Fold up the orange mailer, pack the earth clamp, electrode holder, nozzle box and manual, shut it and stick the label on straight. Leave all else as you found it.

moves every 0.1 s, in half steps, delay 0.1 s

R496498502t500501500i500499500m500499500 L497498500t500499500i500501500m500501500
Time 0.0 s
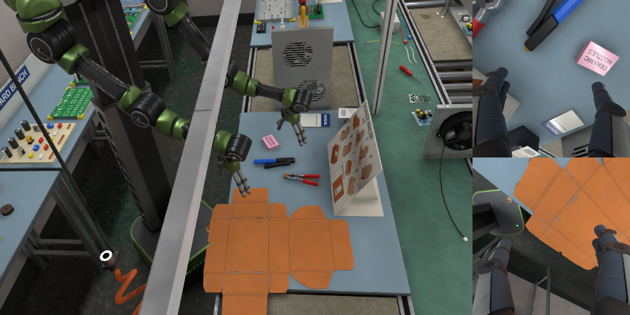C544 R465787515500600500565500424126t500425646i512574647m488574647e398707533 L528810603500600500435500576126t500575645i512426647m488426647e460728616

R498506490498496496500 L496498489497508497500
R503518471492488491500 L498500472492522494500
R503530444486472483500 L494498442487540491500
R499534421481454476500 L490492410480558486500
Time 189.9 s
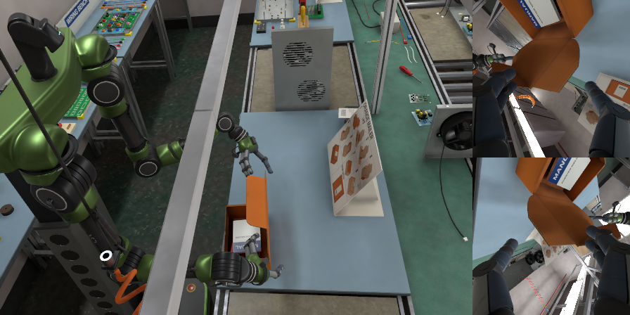C544 R493785433530552580438447558108t500437646i512561647m488562646e384770420 L492785525533547418563553556109t500563646i512438647m488437647e382770537

L501498498
hold
hold
R494506510504504493500 L500508487500502494500
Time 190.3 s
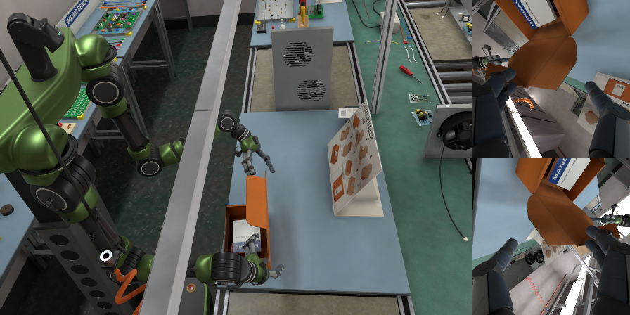C544 R493785433530552580438447558108t500437646i512561647m488562646e384770420 L493785525533549419563552557109t500563646i512438647m488437647e383770537

R489514522506508487500 L499516473499502489500
R486516538507510482500 L498516456498502487500
R487514549506508484500 L496510446
R490508558505506488500 L496504444
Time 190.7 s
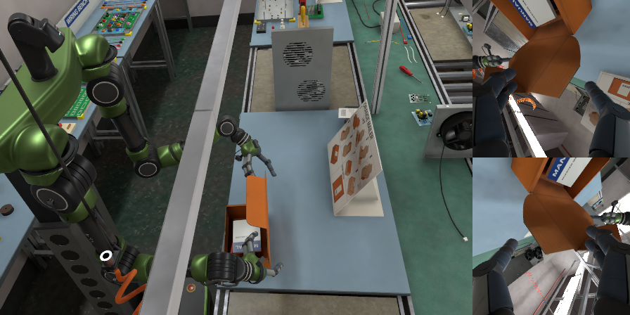C544 R491788438537547580437450559108t500437646i512561647m488562646e377771422 L493788519534546418566549556109t500563646i512438647m488437647e380771536

R496504557 L497502448500500497500
R499500541 L499500465
hold
L498498493
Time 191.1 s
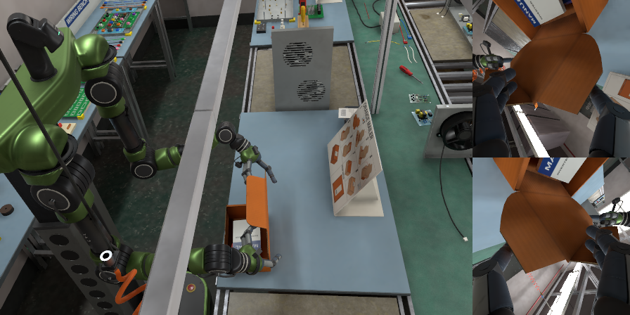C544 R491788445540545580436451559108t500437646i512561647m488562646e374771423 L493788513535546418567549556109t500563646i512438647m488437647e378771535

hold
hold
hold
hold
R484492500499526507500t500503499i500497499m500495500 L486492501501476508500t500496500i500504500m500504500
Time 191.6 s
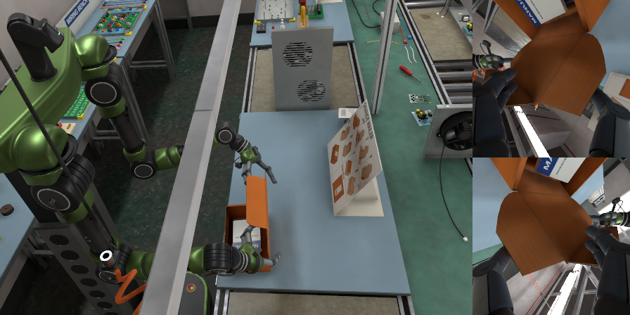C544 R491788446540545580436451559108t500437646i512561647m488562646e374771423 L493788512535546418567549556109t500563646i512438647m488437647e378771535

R472486499501552514500t500511499i500489499m500487500 L473486501501452517500t500489500i500512500m500512500
R462484502503564518500i500489500 L463484500499438520500t500489500
R461486503505560515500t500504500i500488500m500487500 L463486497494440516500t500489500i500512500m500512500
R468492507509552511500t500496500i500487500m500488500 L468492494489446509500t500504500i500512500m500512500
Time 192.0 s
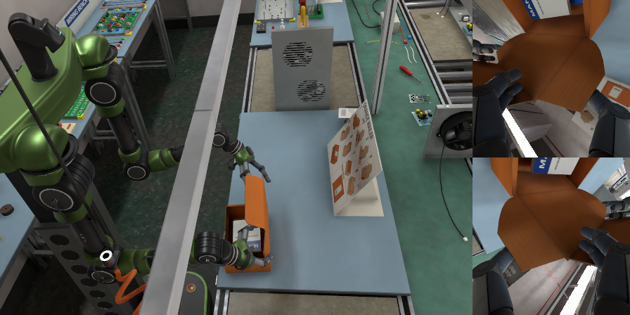C544 R488787446555548568457446572089t500445645i512552646m488551646e367771424 L490786513549549428548554570089t500554646i512448647m488448647e372771534

R477498509512544505500i500488500m500488500 L477496491487452502500i500512500m500512500
R481502513516542500500t500507500i500499500m500499500 L482500487486456498500t500494500i500502500m500502500
R483500514518540497500t500519500i500496500m500496500 L482500487484458497500t500478499i500508500m500508500
R481500516518538497500t500531498i500489499m500489499 L480498486481460497500t500465496i500515498m500515498
